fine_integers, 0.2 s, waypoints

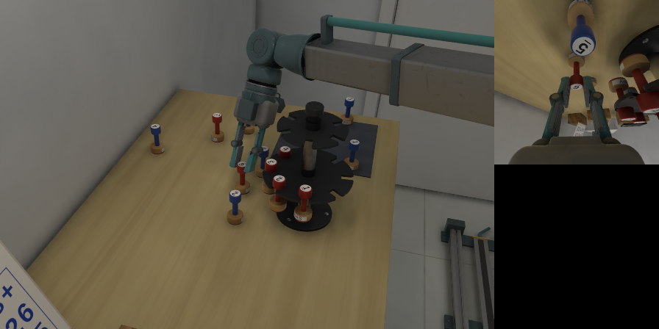R 750 -248 67, 11 41 -91, -96 26 0, 21. Base. Camera 526 562 664, 21 -79 -58, -96 -27 1
74977,-24770,6692,-16804,22003,3752,2126,0,0,0

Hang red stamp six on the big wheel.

74378,-25649,9792,-16804,22020,3742,1159,2,0,-1
